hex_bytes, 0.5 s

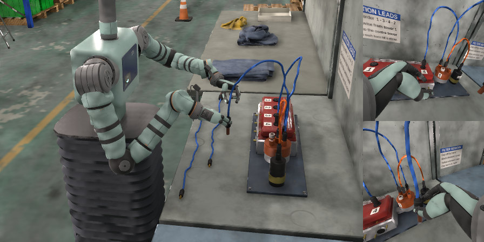R 140 715 1410, 63 60 49, 61 0 -79, 4, tips 17 27 104, 16 50 105, 6 38 53. L 180 726 1623, 0 56 -83, -100 0 -1, 14, tips 12 -21 104, 13 -58 105, 5 -36 62. Base. Camera 1729, -2 45 89, 100 4 0

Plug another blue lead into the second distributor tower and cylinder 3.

8CA7E187177A7F9844FFF8008008008008008008008008007B58CF77B7F0806819D4E800800800800800800800800800800800800
